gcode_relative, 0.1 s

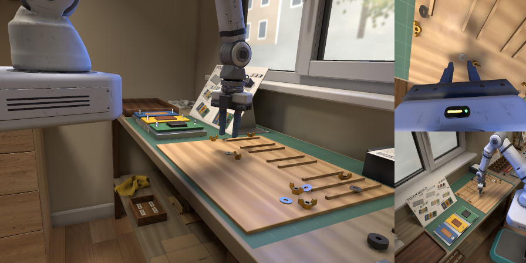R 494 -109 75, 0 1 -100, 24 -97 -1, 32. Base. Camera -95 -633 270, 64 73 -24, 76 -65 5

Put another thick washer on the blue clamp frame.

G91 G1 X0.1 Y-1.3 Z-1.3
